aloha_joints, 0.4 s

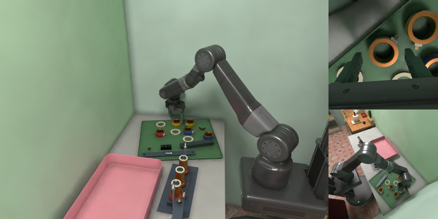R joints 33 58 65 -12 55 -96, 536 -426 57, -6 -16 -98, -94 34 0, 71. Torso joints 431. Base. Camera 313 818 795, 21 -86 -48, -97 -22 -3
[0.570, 1.015, 1.137, -0.210, 0.959, -1.678, 0.65, 0.431, 0.000, 0.000, 0.000]

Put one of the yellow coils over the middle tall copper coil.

[0.568, 1.041, 1.142, -0.215, 0.928, -1.669, 0.65, 0.431, 0.000, 0.000, 0.000]
